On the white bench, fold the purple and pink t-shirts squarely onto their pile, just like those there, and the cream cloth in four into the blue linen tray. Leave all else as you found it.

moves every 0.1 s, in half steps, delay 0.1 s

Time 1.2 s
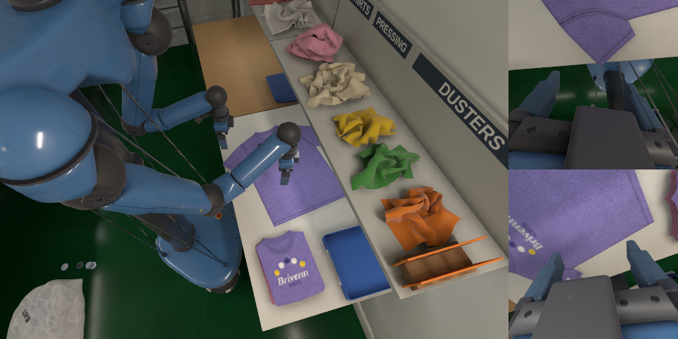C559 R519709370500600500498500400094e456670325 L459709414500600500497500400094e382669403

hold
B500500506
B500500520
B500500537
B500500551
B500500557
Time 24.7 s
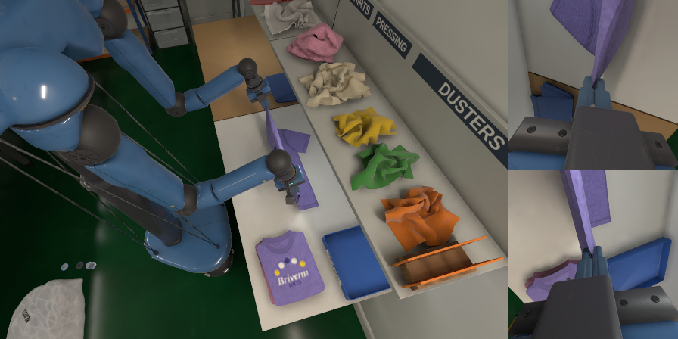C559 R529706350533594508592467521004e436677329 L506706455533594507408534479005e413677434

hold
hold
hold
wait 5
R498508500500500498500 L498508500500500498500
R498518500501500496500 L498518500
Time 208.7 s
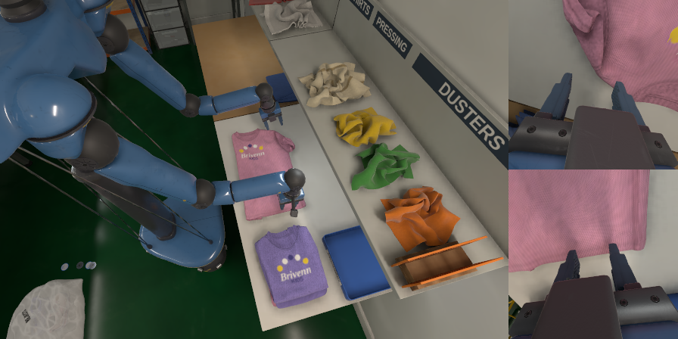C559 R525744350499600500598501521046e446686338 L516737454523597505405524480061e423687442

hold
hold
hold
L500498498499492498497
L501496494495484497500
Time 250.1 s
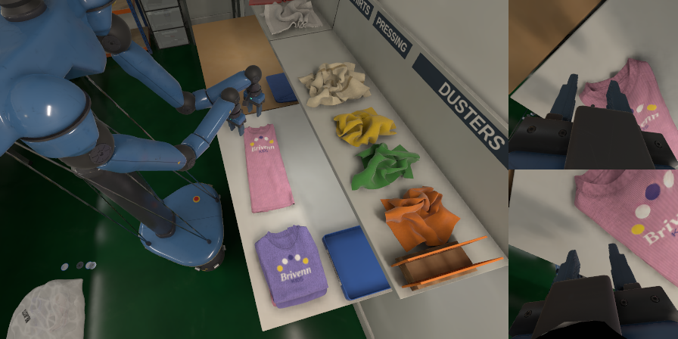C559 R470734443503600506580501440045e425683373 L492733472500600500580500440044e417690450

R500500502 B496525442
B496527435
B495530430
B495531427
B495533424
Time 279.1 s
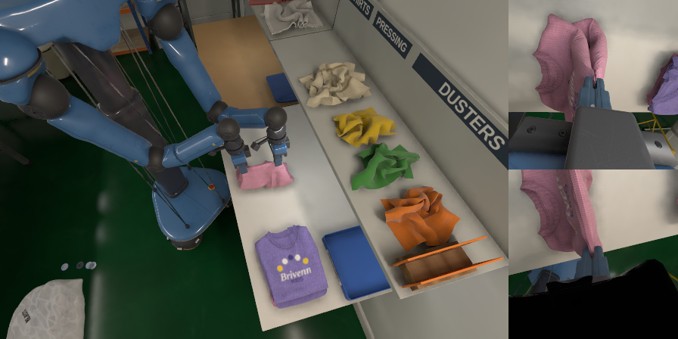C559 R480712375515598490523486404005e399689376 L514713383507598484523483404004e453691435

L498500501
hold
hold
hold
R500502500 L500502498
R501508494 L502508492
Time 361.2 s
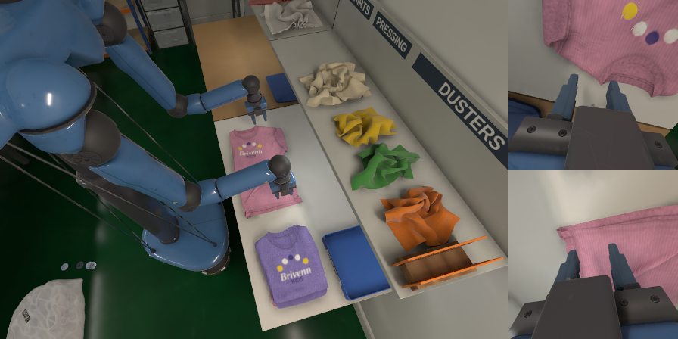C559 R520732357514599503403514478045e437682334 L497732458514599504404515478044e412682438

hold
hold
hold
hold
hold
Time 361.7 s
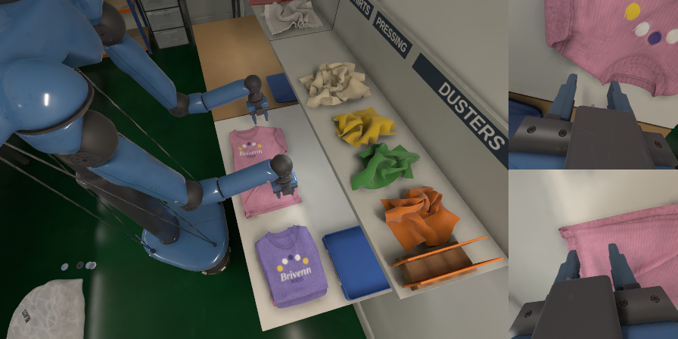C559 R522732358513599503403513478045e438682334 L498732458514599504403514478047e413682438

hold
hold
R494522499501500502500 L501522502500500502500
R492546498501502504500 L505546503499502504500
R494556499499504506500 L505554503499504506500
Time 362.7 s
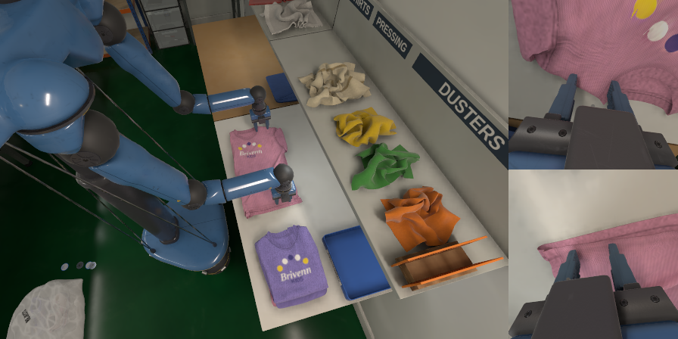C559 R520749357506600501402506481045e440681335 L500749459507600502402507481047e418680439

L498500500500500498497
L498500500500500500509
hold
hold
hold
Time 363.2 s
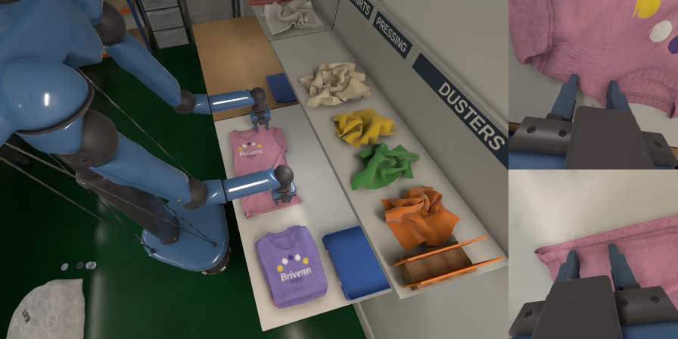C559 R520750357506600501402506481045e441680335 L499750459507600502402507481044e419680440

hold
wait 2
L500500500
R500504500 L500502500
L500504500
L500506500
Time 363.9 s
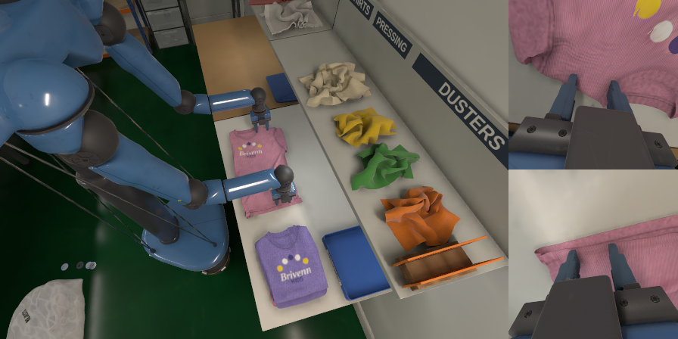C559 R520750357506600501402506481045e441680335 L499750459507600502402507481046e419680440

R498504500500500500495 L500506500500500500492
R496506499 L496506499
R494506499500500500490 L494506499500500500490
R494506499 L494504499500500500494
R496504499500500498493 L494506499500500500490
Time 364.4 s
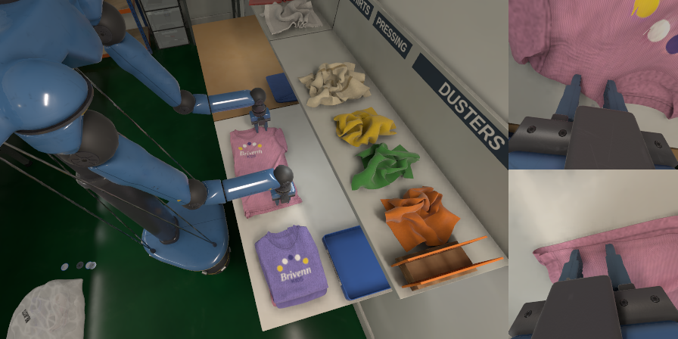C559 R519750357506600501402506481035e440681335 L499750459507600502402507481036e418680440

R492506498 L494506499500500498495
R494506499500500500495 L494506499500500498497
R492506498 L492506498
R494506499500500500494 L492506498500500502490
R492506498 L492506498500500502490
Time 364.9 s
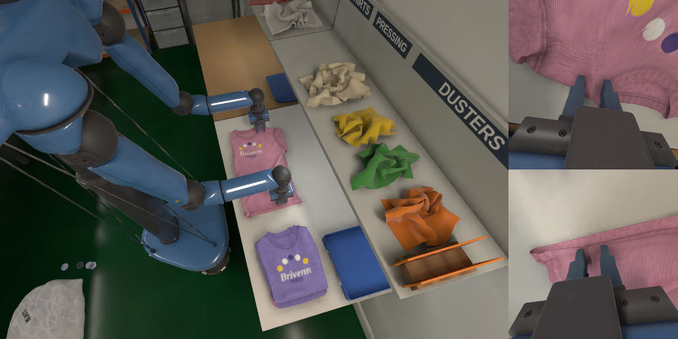C559 R518750357506600501402506481022e438681335 L498750459508600502402508481027e416681439

R494506499500500500495 L492508498500500500490
R492506498 L494506499500500500495
R492506498500500500494 L490506498500500500491
R488506497500500500495 L488506497500500500491
R490506498500500500495 L490506498500500500495
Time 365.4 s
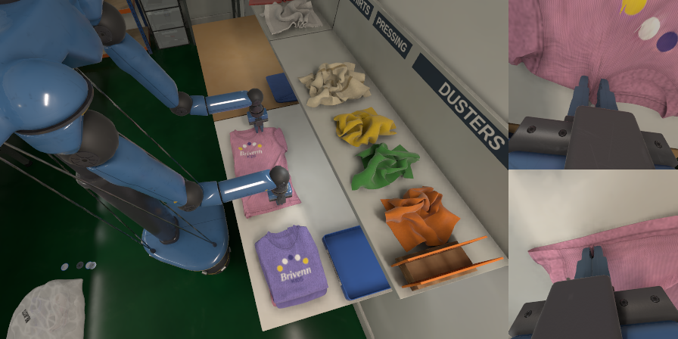C559 R516750357506600501402506482003e436682334 L496751458507600502402507481009e415681439

hold
hold
hold
hold
hold
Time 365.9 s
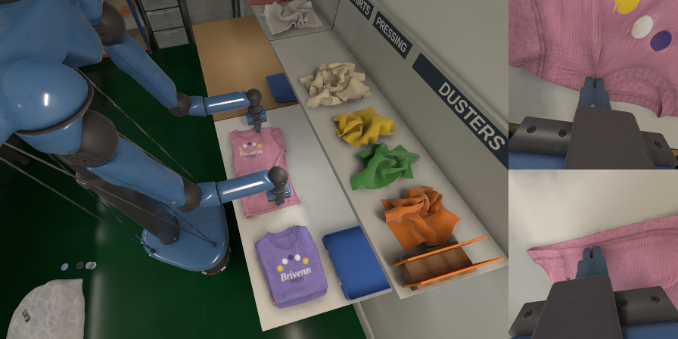C559 R515750356507600501402507482003e435682334 L495751458507600502402508481002e414682438

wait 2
R500506500499500504510 L502506500500500502510
R506506501498500508500 L506504501499500506500
R510506502498498508518 L510504502498500510518
R510504502498498508500 L512504503498500510500
R510504502499500506527 L508504502498500508509
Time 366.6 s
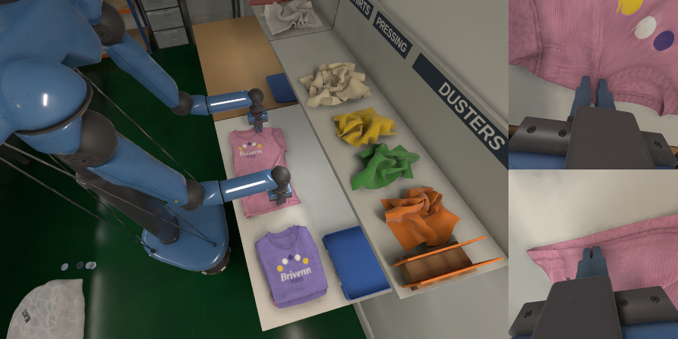C559 R516751356503600500402503481003e439681335 L496751458503600501402504481019e417680439

R510504502499500506500 L508504500499500506500
R508504502499500504535 L508502500499500504509
R508502502 L510502502
R510502502500500502527 L508504502500500500509
R512504503 L508502502
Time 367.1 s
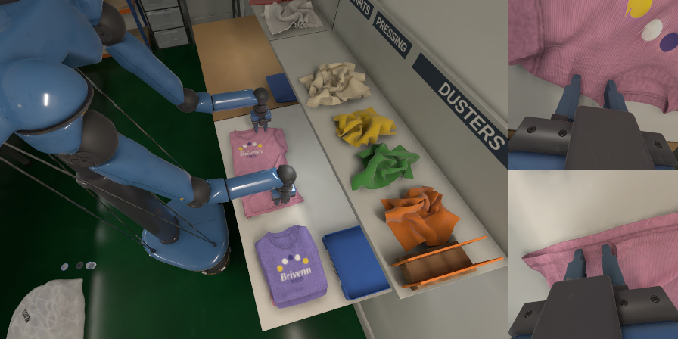C559 R518751357499600499402499481034e443679336 L498751458499600500402499481037e422678440

R508504502 L508502502
L506504501
R502506500
L500504500
hold
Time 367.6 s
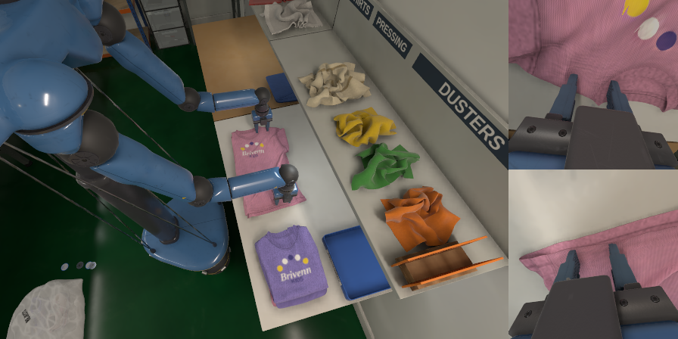C559 R520751357498600499402498481046e445678337 L499751459499600500402499481045e424677441

hold
R504496501502500500500 L506492500
R506488501502502499500 L510484500500502502500
R508494500 L514492501
R506506500 L512506501
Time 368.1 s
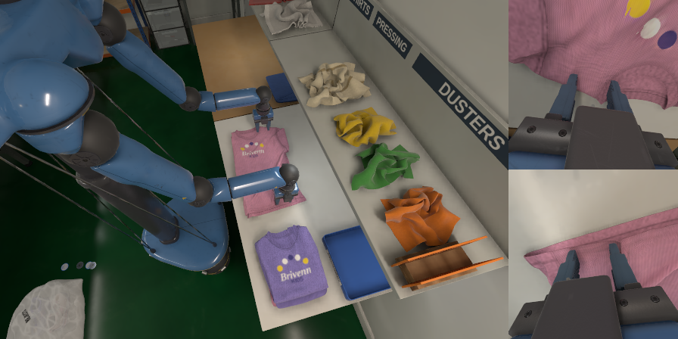C559 R521749358499600500402499482046e445679336 L501749459498600500402498482046e425677441

R504506501 L506508500
hold
hold
hold
R500502500
R500504500 L500502500
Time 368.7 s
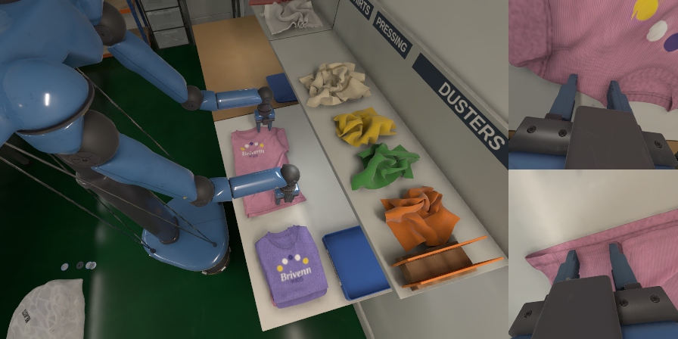C559 R522750358499600500402499482046e446678337 L502750459498600500402498482046e427676441

R500506500 L500504500
R498506500 L500504500
R498506500
R500508500 L500504500
R498508500500500502494 L500506500500500500494
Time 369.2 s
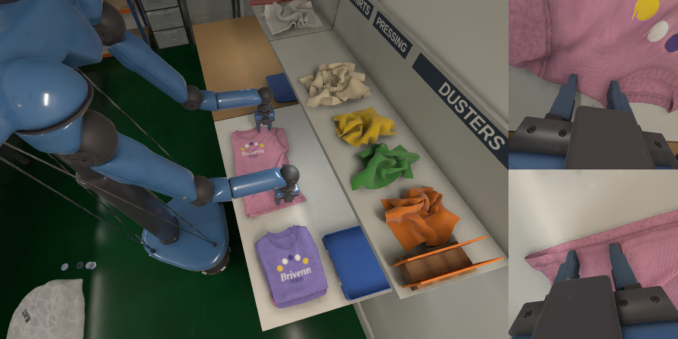C559 R522751358499600500402499482046e446678337 L502751459498600500402498482046e427676441

R496508499 L496506499
R494508499500500502490 L494504499500500502490
L494506499
R492508498500500502494 L494506499500500500490
R490508498 L492506498500500500494
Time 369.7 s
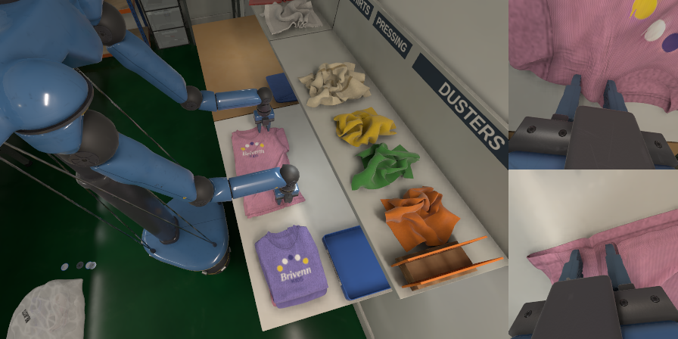C559 R521751358499600500402499482031e446678337 L502751459499600500402499482036e426676441

R490508498500500502495 L492506498500500502490
R490508498 L492506498
R492508498500500502495 L492506498500500502490
R490508498 L494506499500500502494
R490508498500500502495 L494506499500500502490
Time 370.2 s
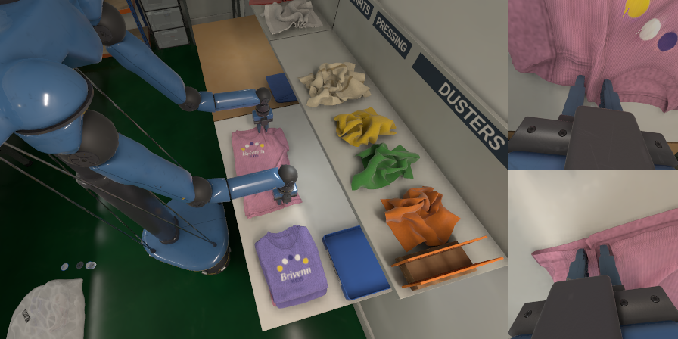C559 R520751357499600500402499482021e445679336 L500751458499600500402499482026e425677441

R490508498 L492506498
R492508498500500502495 L492506498500500500490
R492508498 L492508498500500500495
R492508498500500500494 L492508498500500502493
R488508497500500502494 L490506498500500502494
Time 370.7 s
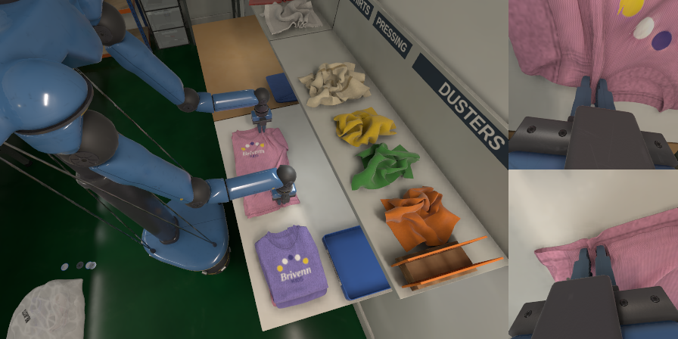C559 R518751357499600500402499482006e443679336 L499751458499600500402499482006e423678440

R486508497 L488506497
R488510497 L490508498
hold
R494508499
hold
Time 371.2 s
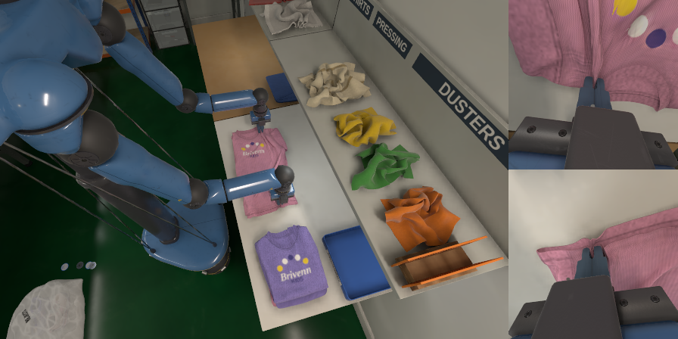C559 R517751357499600500402499482005e441680335 L497751458499600500402499482004e421678440

hold
hold
R496496499500498498500 L494494499500500500500
R495480497501498496500 L494478500500500498500
R493460496501500494500 L494458500501498494500
R489446495502500492500 L490444500502498492500
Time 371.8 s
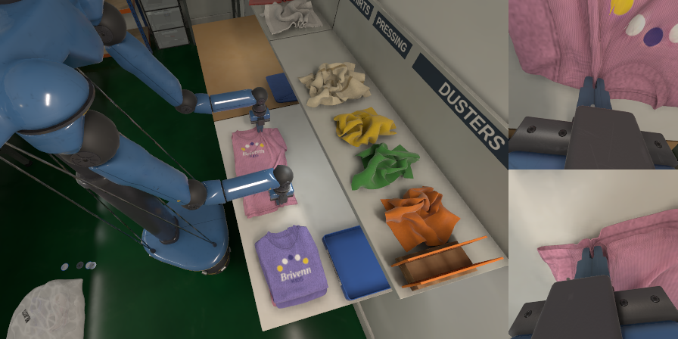C559 R516749356501600500402501481004e439681335 L497749458500600500402500482004e420679440

R487442495502500492500 L484440498502500490500
R483444494502500492500 L482440498502500490500
R479448493502498490500 L479444495502498490500
R477448494502498490500 L475446494502498490500
R471450493502498490500 L469448492502498492500
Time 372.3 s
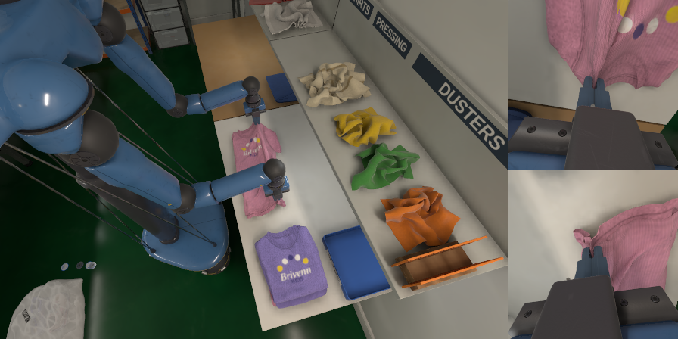C559 R512733355509600502402510480004e430684332 L493733457509600502402509480004e410683438

R465454491502498490500 L465450491502498492500
R463458491502498490500 L463454491502498490500
R461460490502498490500 L461456490503498488500
R457464489503498488500 L459460490501498488500
R453466488503498488500 L455464489501500488500
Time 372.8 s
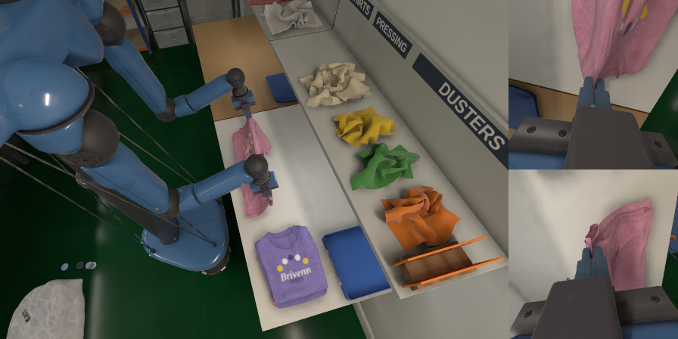C559 R503721353519598505404520479004e418686329 L483719455519598505404519479004e398685435

R451472488503498488500 L451466488503500488500
R451476488503500488500 L451470488503498488500
R453482488502500490500 L453476488502498490500
R459486490500500492500 L457482489502500492500
R469492492 L467488492
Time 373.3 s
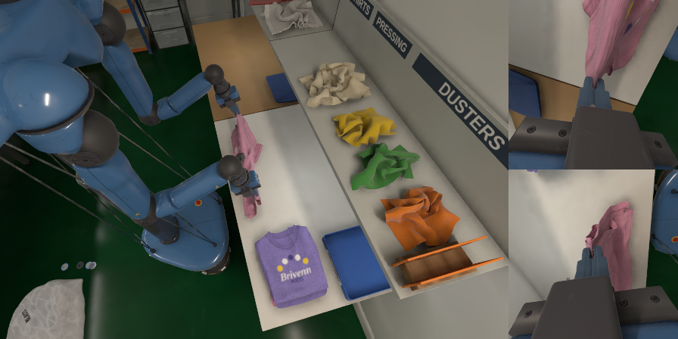C559 R489713350530595508407531479004e400686324 L470710452530595507407531478004e381686431

R479496493500500498500 L477492494500500498500
R489498495 L488496497500500498500
hold
R500500500500500500500
hold
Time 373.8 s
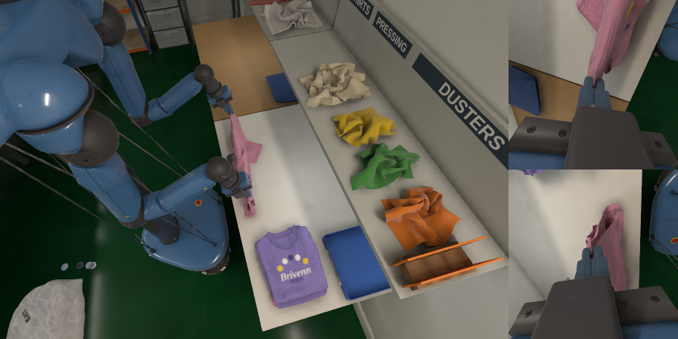C559 R484711348532594508408533479004e394685322 L464708451533594507408533479004e374686429

hold
hold
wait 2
R500500500
R504504501 L504502501
R512510503499500504500 L512508503499500504500
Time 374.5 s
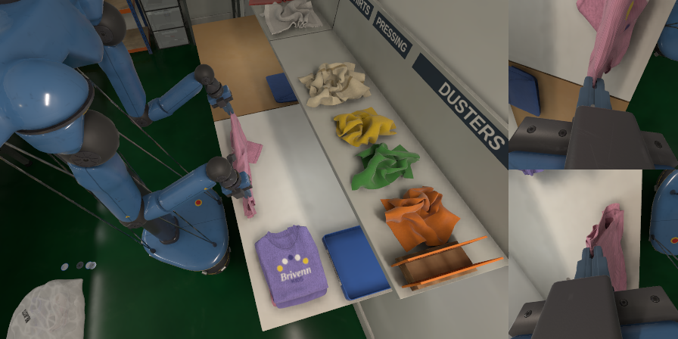C559 R484712348532594508408533479004e394685322 L464708451532594507408533479004e375686429

R523516506498500508500 L523516506498500508500
R533526508498500510500 L533526508498500510500
R537532509497500512500 L537532509497500514500
R537534509496500516500 L535534509496500516500
R533534508496502517500 L533536508496500516500
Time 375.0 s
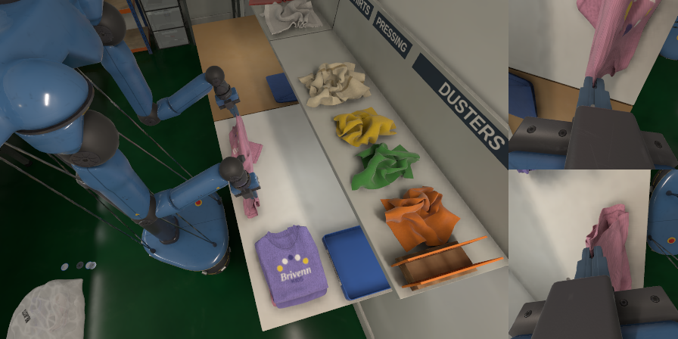C559 R491718350525597506406526478004e403686325 L471714452525597505406525478004e384686431

R529536507496502516500 L529538507496502516500
R527536507496500516500 L525538506496502516500
R523532508496500516500 L523538506496500516500
R519528507497502512500 L517532504497500514500
R514522503498502508500 L512524503498502510500
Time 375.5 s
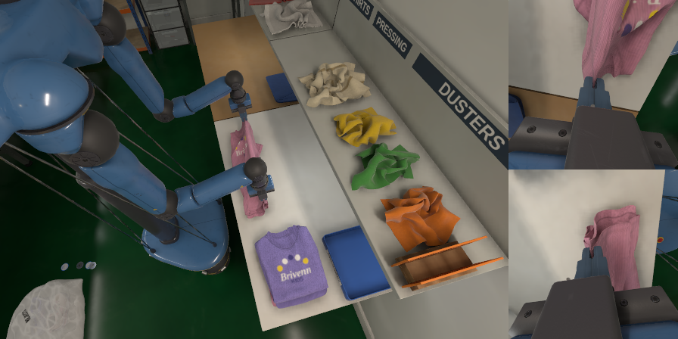C559 R499728352509600502403510478004e419686329 L479724454509600502403509478004e398685435

R508512502499500506500 L508516502
R502504500 L502506500500500502500
hold
hold
hold
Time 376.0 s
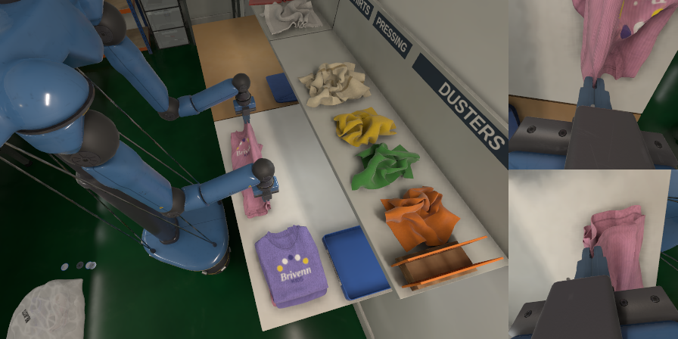C559 R501731352505600501402505479004e423685330 L481728455504600501402504479004e402685436

hold
R506506501500500502500 L506506501500500502500
R514512503499502506500 L514514503499500506500
R521518505498502510500 L521522505498502510500
R525522506497500512500 L525526506497502512500
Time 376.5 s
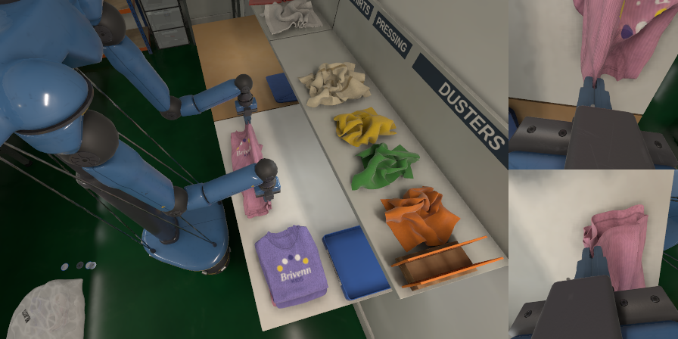C559 R503733353502600500402502480004e425685331 L483731455501600500402501479004e405684436

R527524507497502514500 L527528507497502512500
R527526507497502514500 L527530507497502512500
R525526506497500512500 L527528507497500512500
R525526506498500510500 L527528507497500512500
R525526506498500510500 L527528507498500510500
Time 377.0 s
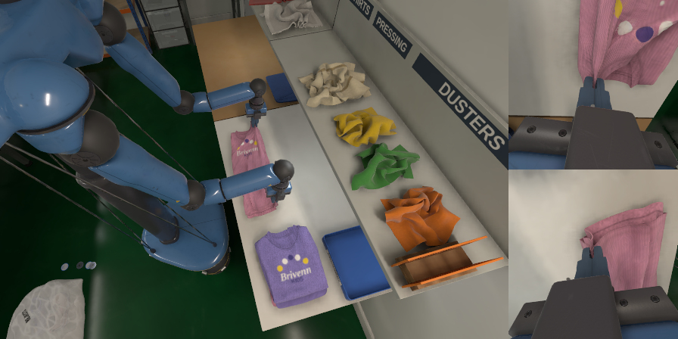C559 R511740355489599498403489480004e439681335 L491739457489599497403489481004e418680439

R523526506498500510500 L527528507498500510500
R519524505498500510500 L523526506498500510500
R517522504498500508500 L517524504498500508500
R514518503499500506500 L512520503499500506500
R506514501 L508514502
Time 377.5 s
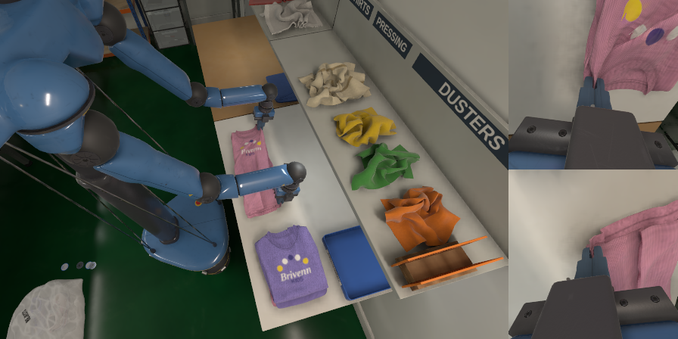C559 R517747356480598495404480481004e452675338 L497747458480598495404479481004e432673443

L504506501
R500500500 L500502500
hold
hold
hold
hold
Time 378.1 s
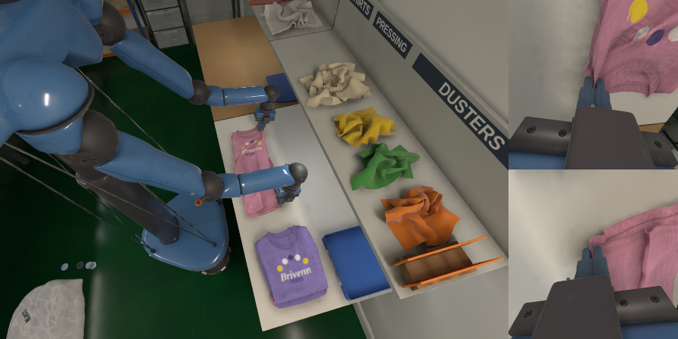C559 R517749356480598495404479481004e454674339 L498748458479598495404479481004e435671443

R502502500 L502500500
hold
L500500500
hold
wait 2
R506500500 L502500500
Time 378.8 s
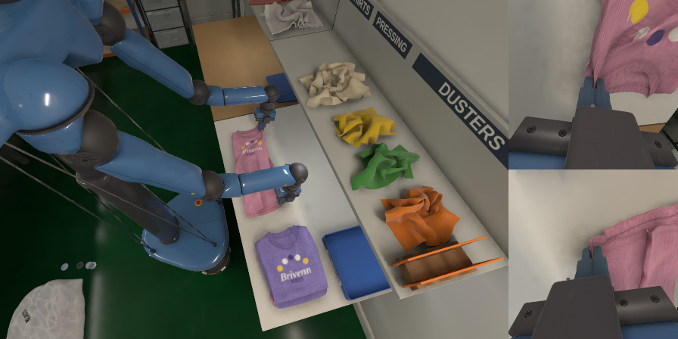C559 R518749356480598495404479481004e454674339 L498748458479598495404479481004e435671444

R512500501 L506500501
R516500502 L505500503
R516500502 L505502503
R516500502 L505502503
R514500501 L505500503
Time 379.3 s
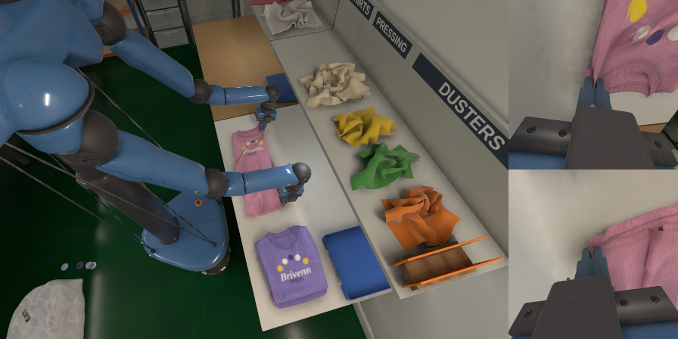C559 R521749357480598495404479481004e458671339 L499749459479598495404479481004e436670444

hold
hold
hold
hold
hold
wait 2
